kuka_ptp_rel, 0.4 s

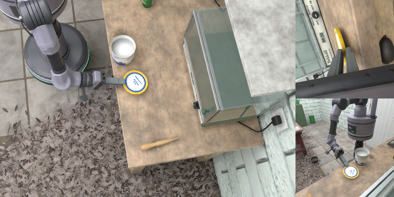R joints -13 83 76 -61 -74 -48, 522 354 907, 7 92 -38, -3 -38 -92, 9. Torso joints 287. Camera 1029 265 2338, -28 13 -95, 18 98 8

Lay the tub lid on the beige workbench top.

PTP_REL {A1 -0.06, A2 -0.12, A3 0.10, A4 0.08, A5 0.03, A6 -0.01}
GRIP(24.3)
